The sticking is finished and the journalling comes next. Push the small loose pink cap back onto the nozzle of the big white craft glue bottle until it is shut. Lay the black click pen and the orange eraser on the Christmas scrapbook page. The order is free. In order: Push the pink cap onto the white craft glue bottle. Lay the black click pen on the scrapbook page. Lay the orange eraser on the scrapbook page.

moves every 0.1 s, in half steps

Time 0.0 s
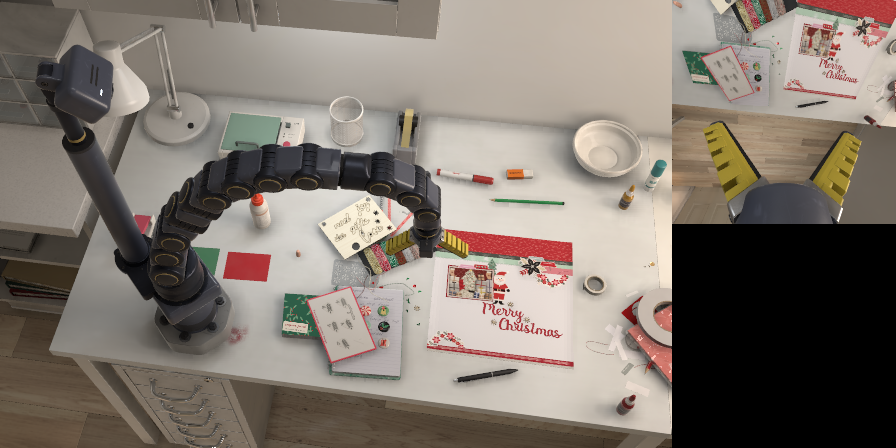C557 R530795424506600505599495490088e481728424

R500500500500500500460
R492508506500500500460
R481520513500502500460
R467534526499502502460
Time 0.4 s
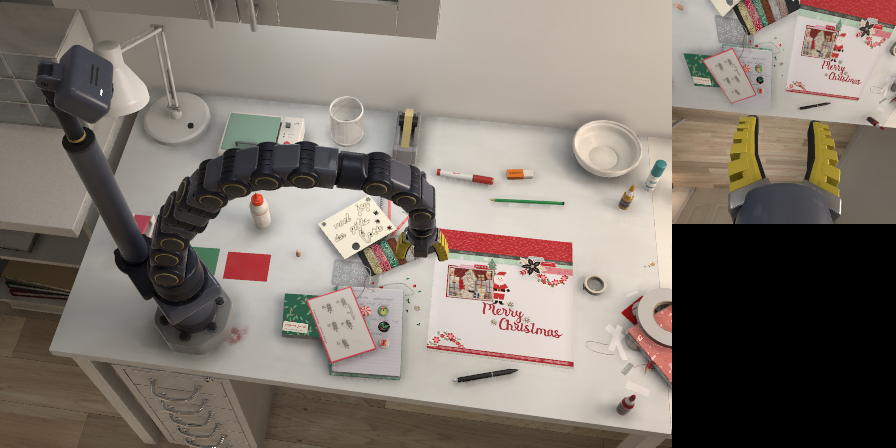C557 R527798426506600505599495489044e480728425

R452546535499502502474
R441554543498502501500
R435562547498502501500
R435566549499504502500
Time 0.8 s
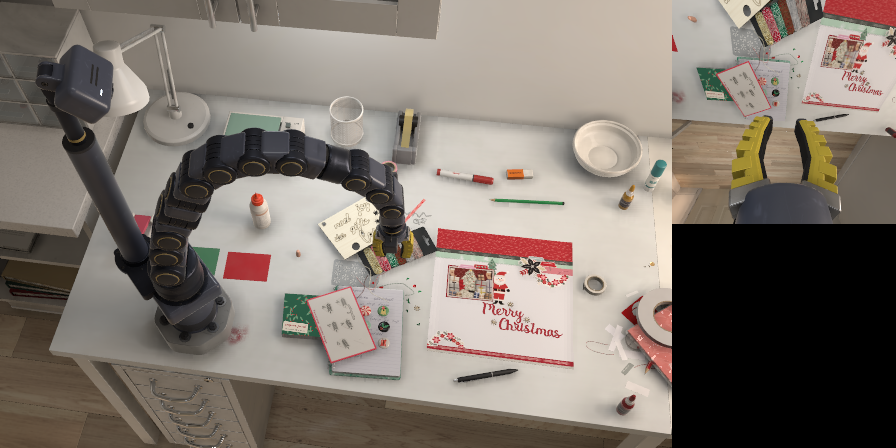C557 R514810436505600504599496487027e475729431

R432566550499504502500
R432566550
R432566550499502502500
R432566550
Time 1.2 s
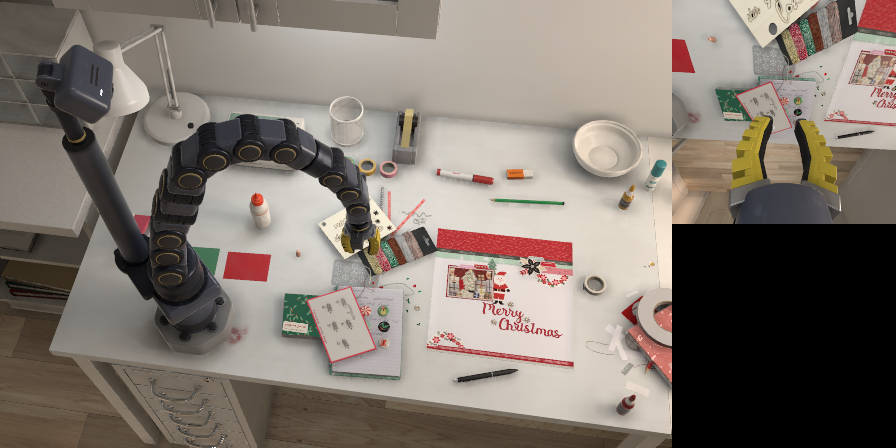C557 R499825447504600503599497485027e471733441

R434568551499502502500
R435568549499504502500
R433568549
R433568549499502502500
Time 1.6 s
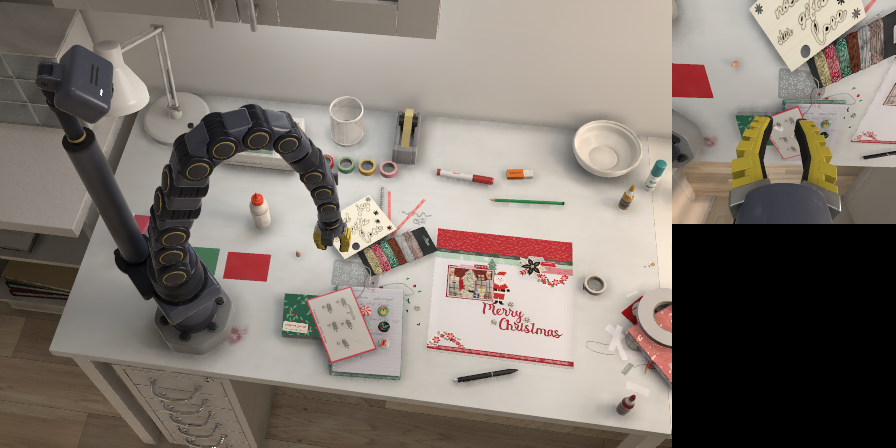C557 R484840457502600502599498484027e470742452

R435570547498502501500
R442566545498504501500
R447560538
R457552533499504502500
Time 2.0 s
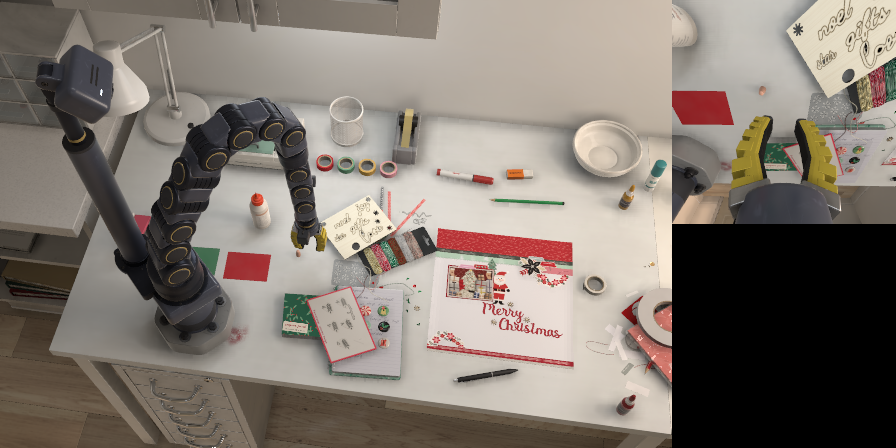C557 R472854466501600500598499481027e470753464

R465546527
R473536519
R481526513500502500500
R489518507
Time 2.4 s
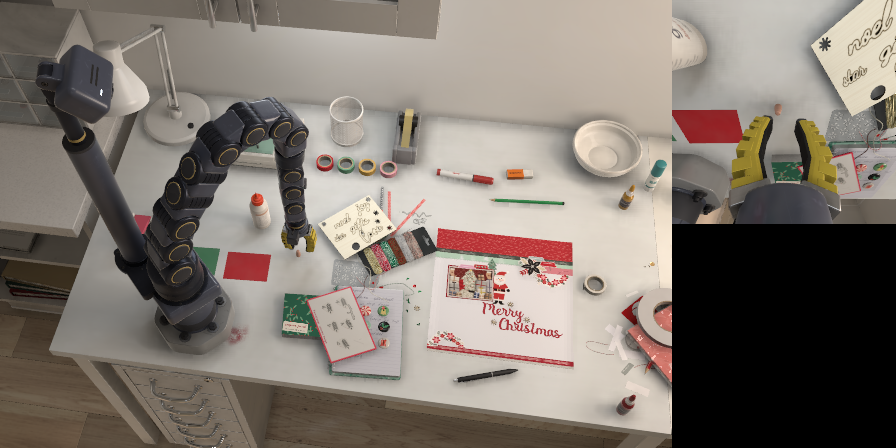C557 R467861470501600500598499479027e470762471

R494510505
R498502501
hold
R500500500
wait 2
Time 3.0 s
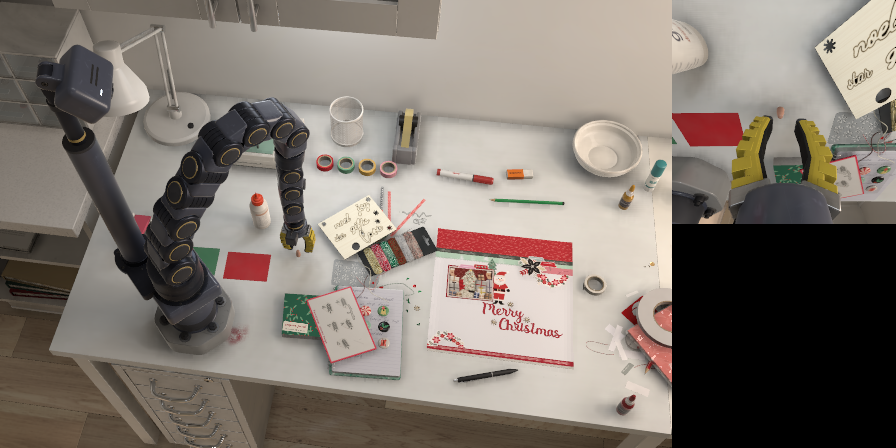C557 R466862470501600500598499479027e471763471

R498510499
R496524499
R496532499
R498532499
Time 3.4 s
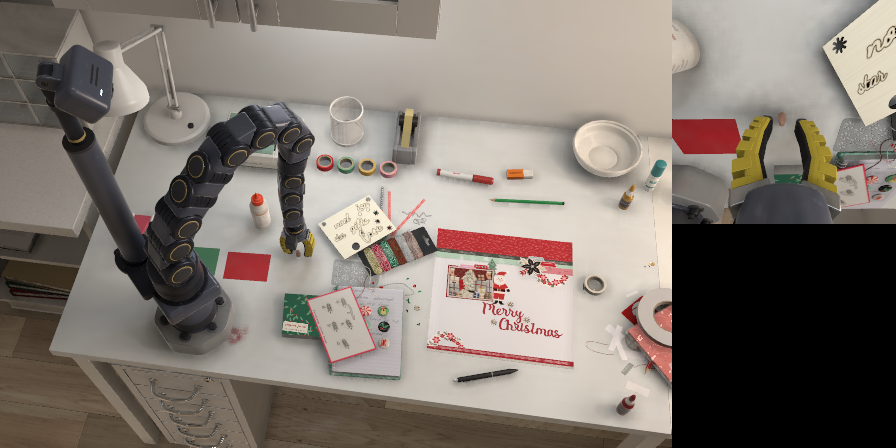C557 R466867470501600500598499479027e473768472

R498522499
hold
hold
R500500500500500500473
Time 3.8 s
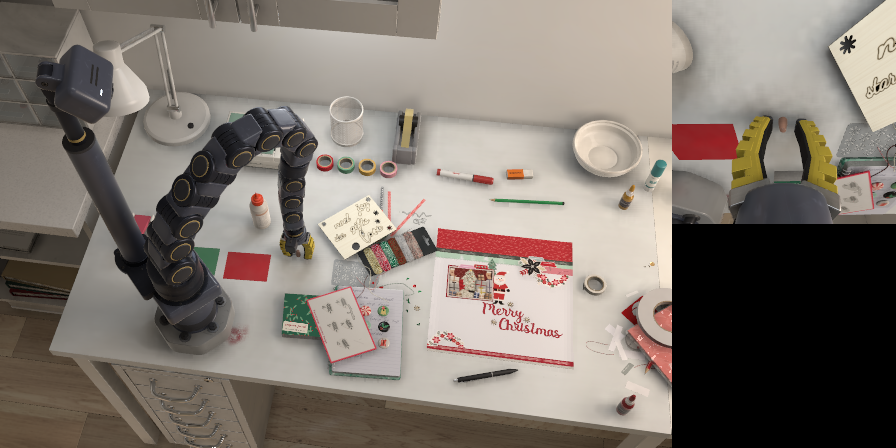C557 R465869470501600500598499479027e474771472

hold
hold
hold
hold
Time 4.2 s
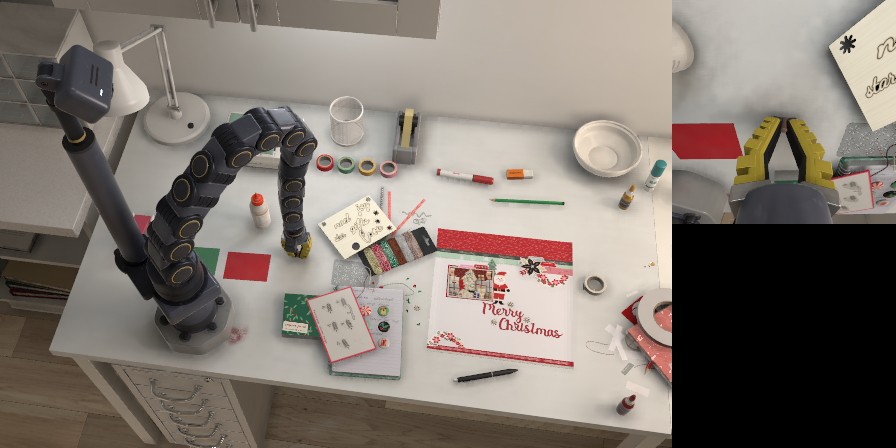C557 R465869470500600500598499479001e474770472

hold
R499482502500496500500
R499460504500492500500
R496434505500490500500
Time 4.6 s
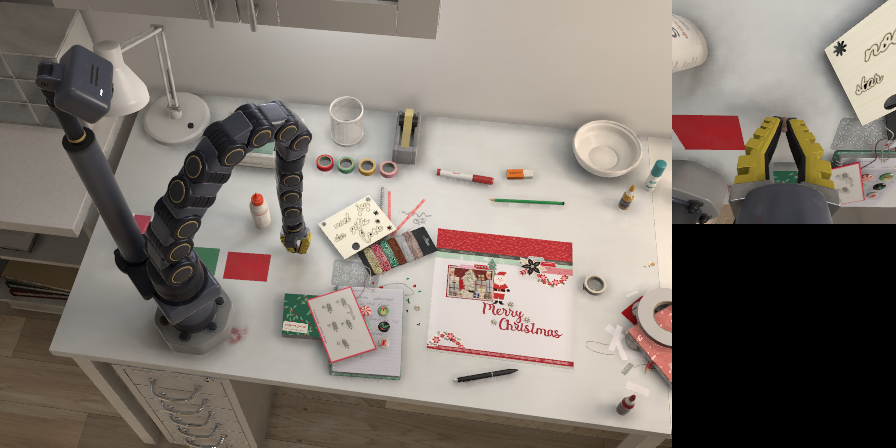C557 R465863470501600500599499483001e472766472

R491412508499488502500
R488398511499486502500
R482396518500484500500
R470404531500480500500
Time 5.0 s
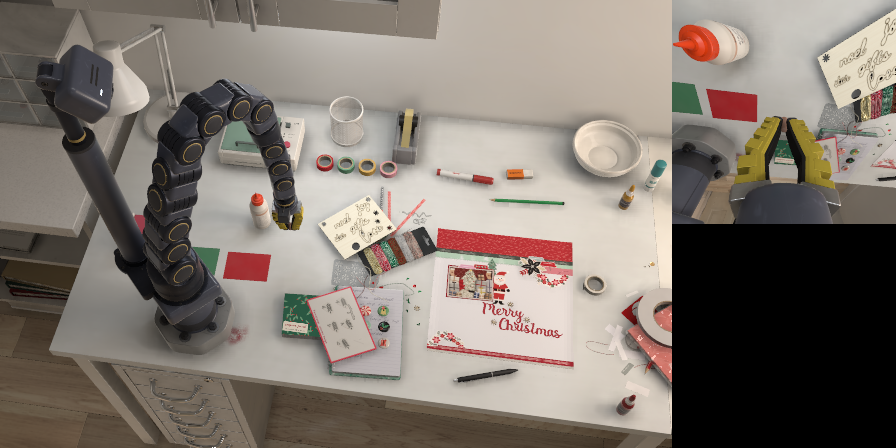C557 R462841474501600500600499494001e456745471

R457420545499478502500e412432507
R447452559499478502500
R442484562499482502500
R446502555500486500500
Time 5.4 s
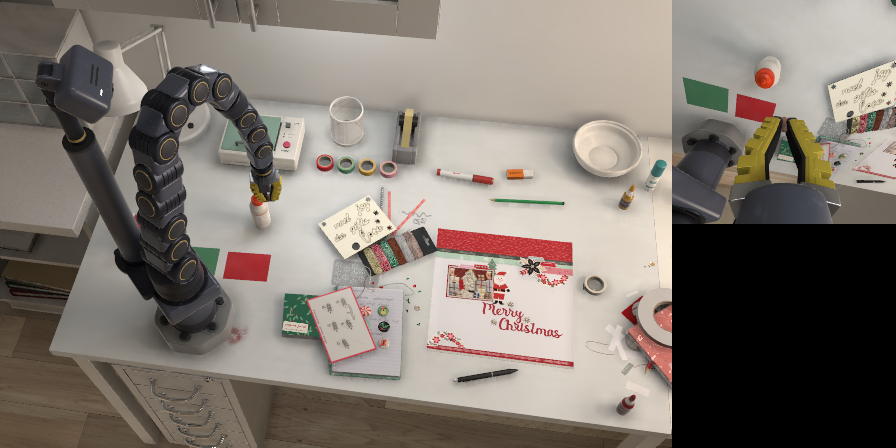C557 R450833485500600500600500509001e439736475

R455510545500490500500
R466510536502492501500
R478510525502494501500
R488506513
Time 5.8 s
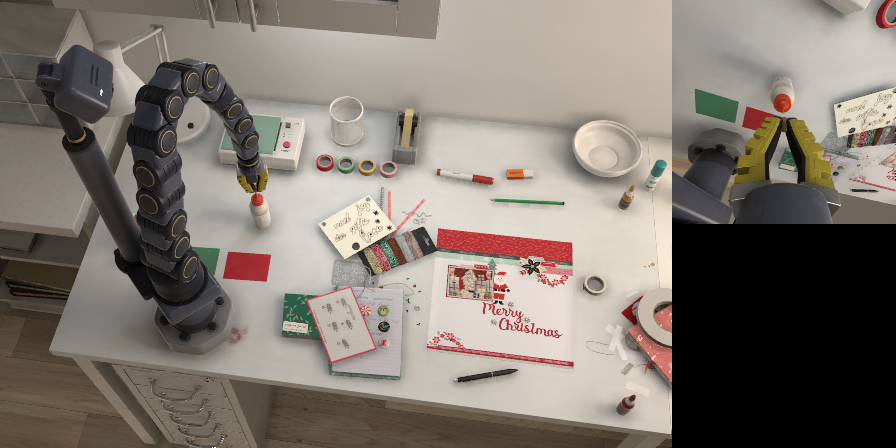C557 R444835492500600500599499515001e433738482

R494504506
hold
R500500500
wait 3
R500502500
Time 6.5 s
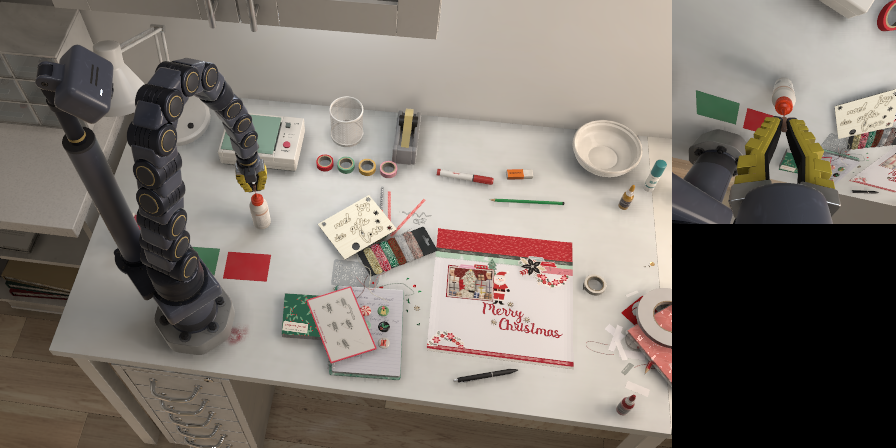C557 R444835492500600500599500515001e432738482

R500506500
R502508499
R502508499
R502508499
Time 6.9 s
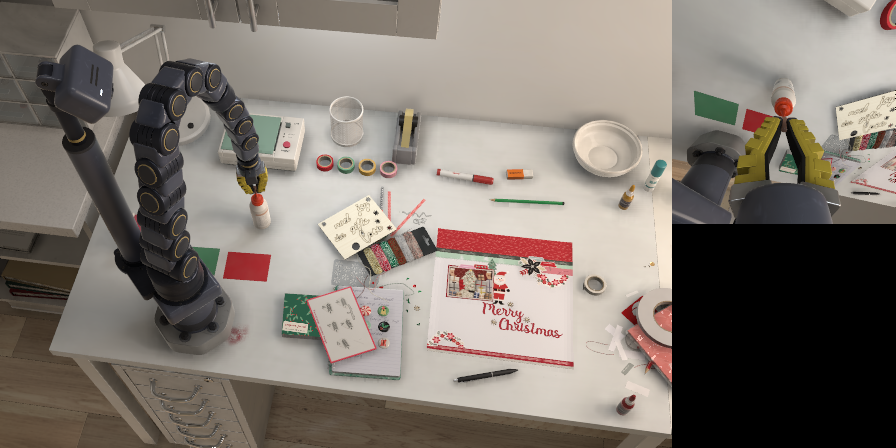C557 R444837492500600500599500515001e433739483

R500508500
R500508500
R500510500
R502512501
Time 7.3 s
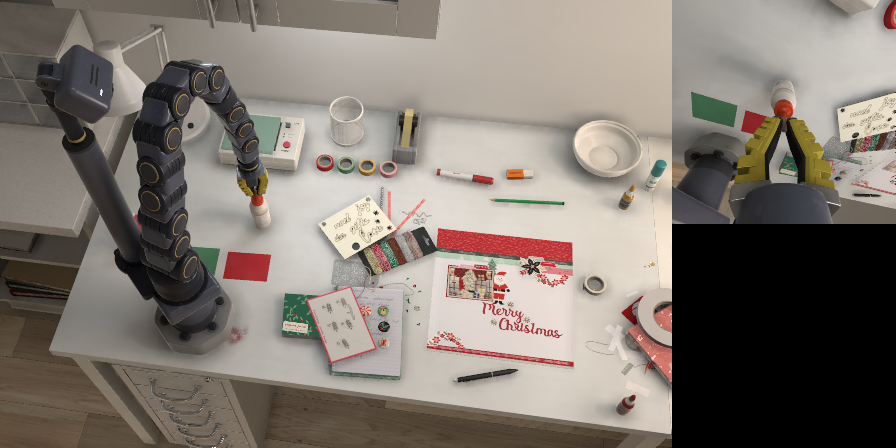C557 R444839492500600500599500515001e435741484

R500510500
R500510500
R500512500
R500510500
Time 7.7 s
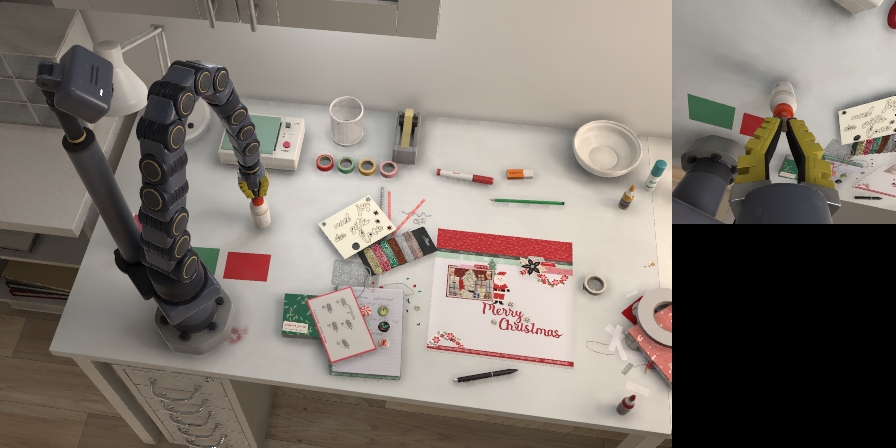C557 R444841492500600500599500515001e436743485

R500508500
R501510498
R501512498
hold
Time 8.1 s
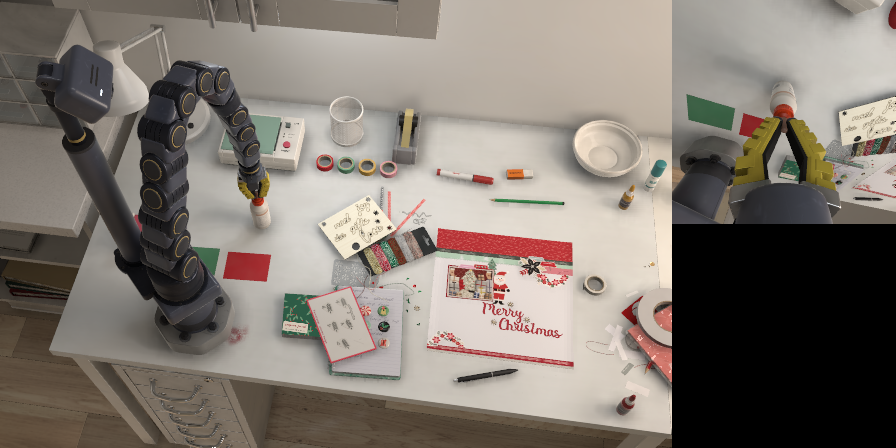C557 R444842492500600501599500515002e436744485

hold
R500506500
R499500498498500499520
hold
